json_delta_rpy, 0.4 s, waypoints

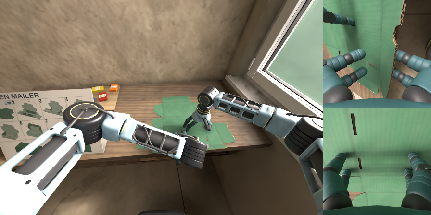R 512 -202 14, 1 0 -100, -7 100 0, 112, tips 18 -64 130, 19 65 131, -19 64 131, -19 -64 130. L 395 -86 36, 53 3 -85, -85 -5 -53, 38, tips 19 28 112, 19 -26 111, -19 -26 111, -19 28 112. Base. Head -1 45. Camera 131 -1 551, 71 -2 -70, -2 -100 0

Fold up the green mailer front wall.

{"right": {"position": {"x": -3.3, "y": -2.9, "z": -15.5}, "rotation": {"roll": 0.0, "pitch": 0.6, "yaw": 0.9}, "grip": 0.87, "thumb": {"thumb_x": -0.4, "thumb_y": -1.3, "thumb_z": -0.1}, "index": {"index_x": 0.0, "index_y": -6.0, "index_z": 3.0}, "middle": {"middle_x": 0.0, "middle_y": -1.7, "middle_z": 0.9}, "ring": {"ring_x": 0.0, "ring_y": 0.2, "ring_z": 0.2}}, "left": {"position": {"x": 63.2, "y": 10.8, "z": 9.9}, "rotation": {"roll": 0.1, "pitch": 3.3, "yaw": 0.0}, "grip": 0.20, "thumb": {"thumb_x": 0.0, "thumb_y": -6.6, "thumb_z": -2.6}, "index": {"index_x": 0.0, "index_y": 8.4, "index_z": -3.6}, "middle": {"middle_x": 0.0, "middle_y": 8.2, "middle_z": -3.6}, "ring": {"ring_x": 0.0, "ring_y": -10.0, "ring_z": -4.0}}}
